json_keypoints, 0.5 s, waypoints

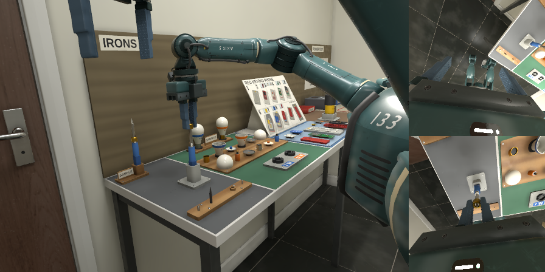R 538 -170 181, 0 0 -100, -34 -94 0, 18. L 471 156 364, 0 0 -100, 0 -100 0, 110. Base. Camera 205 471 331, 40 -88 -25, -92 -40 -6
{"right": {"points": [538.1, -170.2, 300.6, 544.7, -152.0, 180.6, 531.8, -187.6, 180.5]}, "left": {"points": [470.6, 156.1, 483.9, 470.6, 91.0, 364.0, 470.7, 221.0, 363.9]}, "base": [0.0, 0.0, 0.000]}

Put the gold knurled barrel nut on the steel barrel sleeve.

{"right": {"points": [538.0, -170.3, 291.4, 541.6, -160.2, 171.4, 534.7, -179.3, 171.4]}, "base": [-0.2, 0.0, 0.000]}
